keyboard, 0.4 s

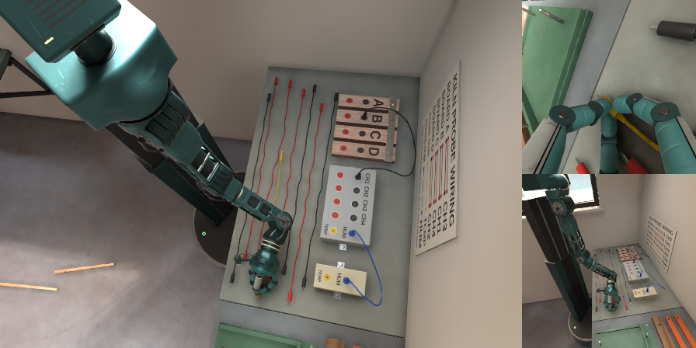R -182 1229 39, -29 64 -71, 24 77 59, 6, tips 0 -6 152, 12 7 151, -12 7 151. Base. Camera 1247, -13 93 34, 99 14 0

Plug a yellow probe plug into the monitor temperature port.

> z31 thumb 0 19 -17 index -24 -14 -26 middle 24 -14 -27
